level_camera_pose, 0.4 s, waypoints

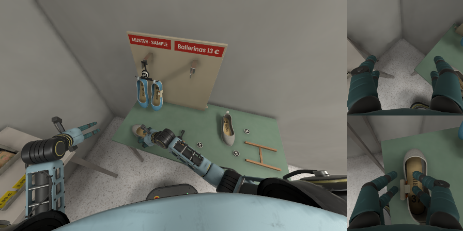R -170 624 295, -61 70 37, 52 0 86, 30, tips 19 -23 131, 19 23 131, -19 23 131, -19 -23 131. L -434 487 255, -30 71 64, 91 0 42, 112, tips 19 66 131, 19 -66 131, -19 -66 131, -19 66 131. Base. Camera 688, 0 81 59, 100 0 0
R458656324439570537552500586030t500500500i500500500m500500500r500500500 L392622314470571564591500542112t500500500i500500500m500500500r500500500 B500500500

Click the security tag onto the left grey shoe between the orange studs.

R457651324439571536551500586030t500501500i500499500r500499500
